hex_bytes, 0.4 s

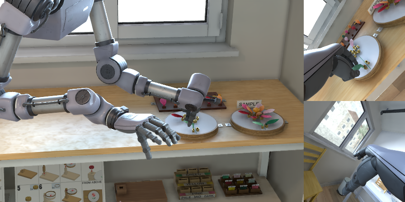R 37 678 1217, 60 71 -36, 59 -70 -40, 96, tips 15 -12 123, 26 105 124, 5 106 125, -16 106 122, -40 102 103. L 161 862 1752, -19 98 2, -7 1 -100, 15, tips 15 -33 124, 22 -63 125, 5 -62 125, -12 -43 56, -28 -40 51. Base. Camera 930, 1 41 91, 100 -2 0

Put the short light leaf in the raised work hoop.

80080080080080080000080080080080080080080080080080080080080080080080980B82281F7DD833FEB800800800800800800800800800800800800800800800800800800
